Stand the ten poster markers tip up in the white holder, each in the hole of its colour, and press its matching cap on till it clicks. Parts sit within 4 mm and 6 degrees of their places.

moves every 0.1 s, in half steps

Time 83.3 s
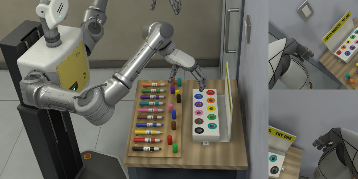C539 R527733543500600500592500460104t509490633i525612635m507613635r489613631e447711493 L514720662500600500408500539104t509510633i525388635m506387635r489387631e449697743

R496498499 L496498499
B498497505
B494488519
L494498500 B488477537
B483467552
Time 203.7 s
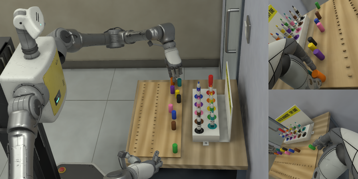C539 R480774495482532593594534506104t509490633i525612635m506613635r489613631e381772442 L519805645500600499468500595010t515468634i516431636m507453580r490457571e445785715

L499510501t501496500i501506500
Lt501496500i501506500
Lt500499499i500503499
Lt500498499i500503498m499500499r500500499
Li500503499m500500498
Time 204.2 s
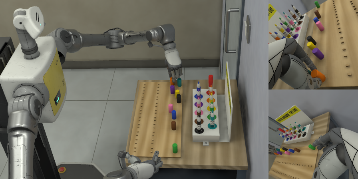C539 R480774495482532593594534506104t509490633i525612635m506613635r489613631e381772442 L519806644500600499468500595008t516468634i517435635m507453580r490457570e445785714

Lr500500498
Li500502500m500500498
hold
hold
L499472501
L500440500
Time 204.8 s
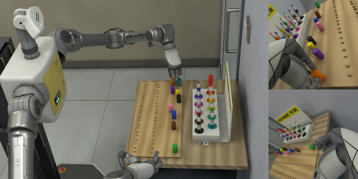C539 R480774495482532593594534506104t509490633i525612635m506613635r489613631e381772442 L519806644500600499468500595008t516468634i517434636m507453578r490457569e445785715

L505408494
L512398484500498500500
L533402465500494500500
L550418446500492500500
L561428431497492500500
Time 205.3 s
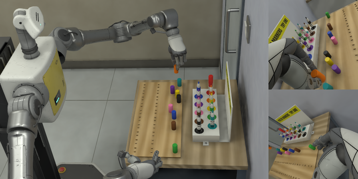C539 R480774495482532593594534506104t509490633i525612635m506613635r489613631e381772442 L524784639500600499465501594008t516468634i517434636m507453577r490457569e458772709

L563432430496490499500
L565444427497490497500
L571458424498490496500
L575478417497490497500
L576494415497490497500
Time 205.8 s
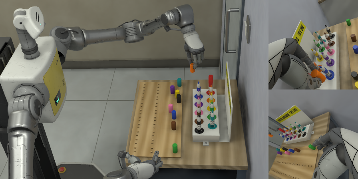C539 R480774495482532593594534506104t509490633i525612635m506613635r489613631e381772442 L544770618500600497457502590008t516468634i517434636m507453577r490457569e474762688

L579502415500492497500
L574506421498492496500
L553520440
L531532466498496496500
L514526488
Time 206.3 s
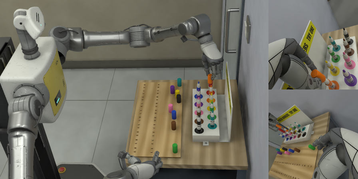C539 R480774495482532593594534506104t509490633i525612635m506613635r489613631e381772442 L560773600500600497453503588008t516468634i517434636m507453577r490457569e481757668

hold
hold
hold
hold
hold
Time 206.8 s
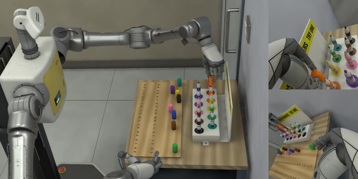C539 R480774495482532593594534506104t509490633i525612635m506613635r489613631e381772442 L560775599501600496452504588008t516468634i517434636m507453577r490457569e481758668

L497500506
hold
hold
hold
L499508501t500498500
L499518501501500501500t500499500i500501500
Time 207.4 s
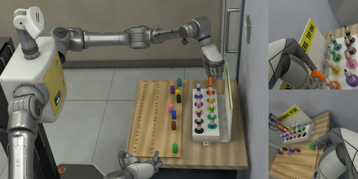C539 R480774495482532593594534506104t509490633i525612635m506613635r489613631e381772442 L560775600501600496452504588008t516468634i517434636m507453577r490457569e481759668

L499532501t500501500i500499500
L497538500
L497532500t500501500i500499500
L496518502t500501500i500498500
L497506503t499503500i499496500
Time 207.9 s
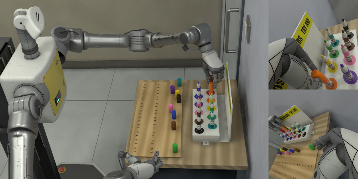C539 R480774495482532593594534506104t509490633i525612635m506613635r489613631e381772442 L560783600501600497452503588010t515469634i517433636m507453577r490457569e480763668

L497496503t499506500i499492500m500500501r500500501
L497470503i499492500m500500502r500500502
L493446504501498499500
L474442514501486499500t500499500i500498500
L450456527500474500500t500499500m500500501r500500501
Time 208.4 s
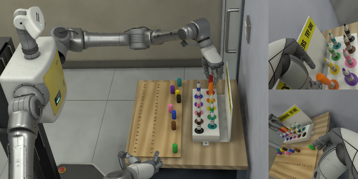C539 R480774495482532593594534506104t509490633i525612635m506613635r489613631e381772442 L558775600501600498449502586020t514475634i516424636m507453579r490457571e480760670

L436476536499464501500
L431490539500462503500
L429498538501462501500
L431502536501462501500
L431516536500460503500
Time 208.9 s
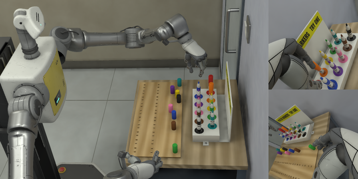C539 R480774495482532593594534506104t509490633i525612635m506613635r489613631e381772442 L543772608502600498426503568019t515474634i516424636m507453580r490457571e473768685

L431532536502460504500
L432556538502462504500
L435576535503462503500
L446588529501462501500
L460588523501466501500
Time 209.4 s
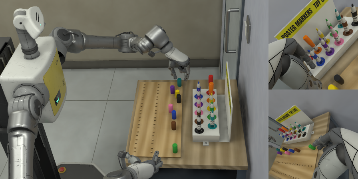C539 R480774495482532593594534506104t509490633i525612635m506613635r489613631e381772442 L526787618502600499406502535019t515474634i516424636m507453580r490457571e463782694

L476578514500472503500
L489562506501478501500
L496536502501488501500
hold
hold
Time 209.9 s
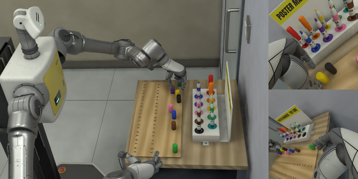C539 R480774495482532593594534506104t509490633i525612635m506613635r489613631e381772442 L523800619501600500402501520019t515474634i516424636m507453580r490457571e458790694

hold
L499514501t501496500i500506500
L497528500t501494500i500507500
L497532500i500508499
L499522501500500500500t501495500i501508499
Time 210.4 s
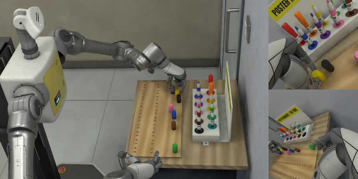C539 R480774495482532593594534506104t509490633i525612635m506613635r489613631e381772442 L523805619500600500402500520011t515469634i516431636m507453580r490457571e457793694

L499510501t501496500i501507500
Lt500499500i500501500
Lt500498499i500501499m500500499r500500499
Lm500500498r500500498
L497500503
Lm500500498r500500498
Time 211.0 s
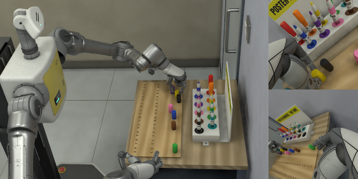C539 R480774495482532593594534506104t509490633i525612635m506613635r489613631e381772442 L523806619500600500402500520008t516468634i517434635m507453578r490457569e456793694

hold
hold
L499470501
L500438500
L504404496500502500500
L514392488500506500500
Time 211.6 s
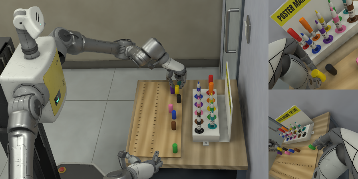C539 R480774495482532593594534506104t509490633i525612635m506613635r489613631e381772442 L523796619500600500402500520008t516468634i517434635m507453578r490457568e461788692

L532390472499514499500
L547402456499520499500
L560414444499524499500
L567426440497524497500
L575454431497522497500
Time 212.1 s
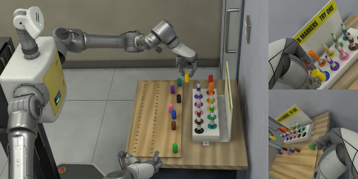C539 R480774495482532593594534506104t509490633i525612635m506613635r489613631e381772442 L536772607501600499407501537008t516468634i517433635m507453578r490457568e474771680

L581482425498520496500
L585498421498518496500
L584506425497518494500
L563520444497512494500
L538532467498508496500
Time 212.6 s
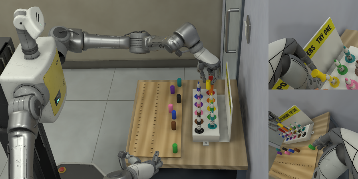C539 R480774495482532593594534506104t509490633i525612635m506613635r489613631e381772442 L556771588501600499414502551008t516468634i517434635m507453578r490457568e481761661

L515526490
L503512500
hold
hold
L499510501501500499500t500499500
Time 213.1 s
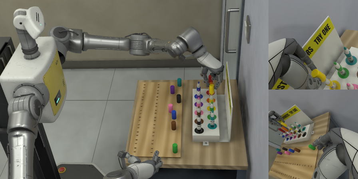C539 R480774495482532593594534506104t509490633i525612635m506613635r489613631e381772442 L558775586502600498415503552008t516468634i517434635m507453578r490457568e481762659

L501520501503500500500i500501500
L500534503t500501500i500499500
L500538503
L497532503t500501500i500499500
L497518503t500501500i500498500
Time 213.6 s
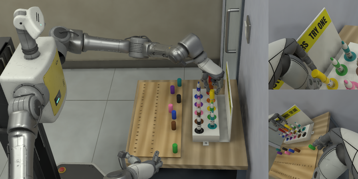C539 R480774495482532593594534506104t509490633i525612635m506613635r489613631e381772442 L559782586502600500415502552010t515469634i517433635m507453578r490457568e480767659

L497506503t500503500i500496500
L497496503t499506500i499493500m500500501r500500501
L497472503t499504500m500500502r500500502e507476498
L493446496r500500502
L474442473500504500500r500500502
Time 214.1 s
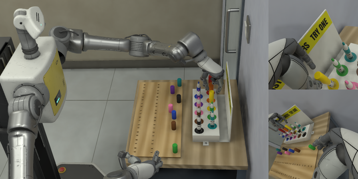C539 R480774495482532593594534506104t509490633i525612635m506613635r489613631e381772442 L559778586502600500415502552018t515474634i516426636m507453579r490457570e481763660

L448456444500510500500i500499500m500500501
L432474423501512501500
L426488418501514501500
L425494414500514500500
L423496415499514501500
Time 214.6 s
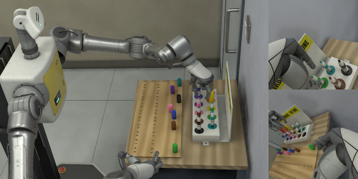C539 R480774495482532593594534506104t509490633i525612635m506613635r489613631e381772442 L543772567502600500421502561019t514474634i516425636m507453580r490457571e481763651

L425500416499514501500
L426510418500514503500
L428526419501514501500
L432542423500512500500
L435556429499512501500e486530459
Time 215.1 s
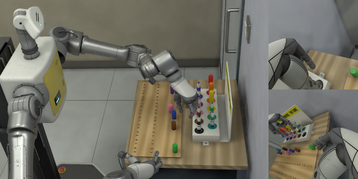C539 R480774495482532593594534506104t509490633i525612635m506613635r489613631e381772442 L525777545502600500428501570019t514474634i516425636m507453580r490457571e480767638

L440566436499512501500e492514476
L451572447499512501500e492516485
L463576460499512501500e487530485
L477570478499510501500e484540491
L488558492499508501500e487532499
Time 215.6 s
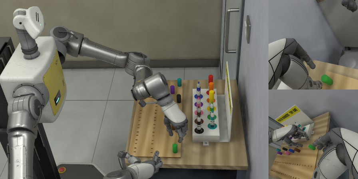C539 R480774495482532593594534506104t509490633i525612635m506613635r489613631e381772442 L514796532500600500436500577019t514474634i516425636m507453580r490457571e477773634

L494534500
hold
L499498501499502499500
hold
L500498503500500500500
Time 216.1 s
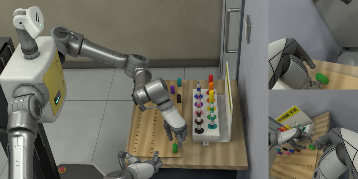C539 R480774495482532593594534506104t509490633i525612635m506613635r489613631e381772442 L513800532500600500438500578019t514474634i516425636m507453580r490457571e476776635

L499500504t500498500i500502500
L497512503t501494500i500506500
L496526504
L499528504t501495500i500506500
L499522504t501496500i501506500
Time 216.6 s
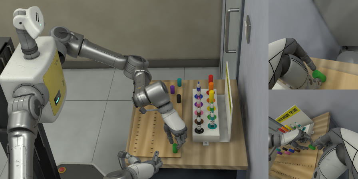C539 R480774495482532593594534506104t509490633i525612635m506613635r489613631e381772442 L513804532500600500438500578011t515469634i516430636m507453580r490457571e475778635

Lt501496500i501506500
Lt500500499i500502500
Lt500498499i500502499m500500499r500500499
Lm500500498r500500498
Lt500496500i500503499
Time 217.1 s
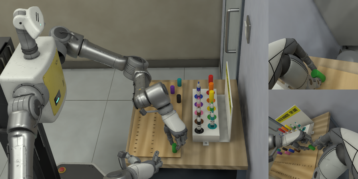C539 R480774495482532593594534506104t509490633i525612635m506613635r489613631e381772442 L513806532500600500438500578008t516467634i517434636m507453580r490457571e474779635

Lm500500498r500500498
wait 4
L499498501
hold
hold
L499470501
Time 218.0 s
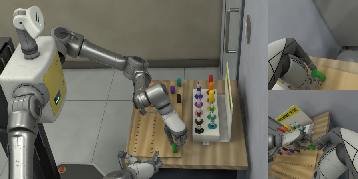C539 R480774495482532593594534506104t509490633i525612635m506613635r489613631e381772442 L513806532500600500438500578008t516467635i517434636m507452578r490457568e475779635

L499438501
L504406507
L512396517
L531396534
L550406549
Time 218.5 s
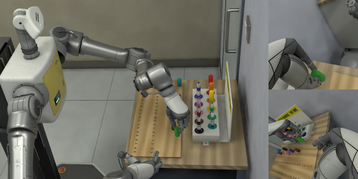C539 R480774495482532593594534506104t509490633i525612635m506613635r489613631e381772442 L518783537500600500438500578008t516467635i517434636m507452577r490457568e479767635

L560416559499500499500
L566426564
L572448570499500499500
L578470575
L584490580499500499500
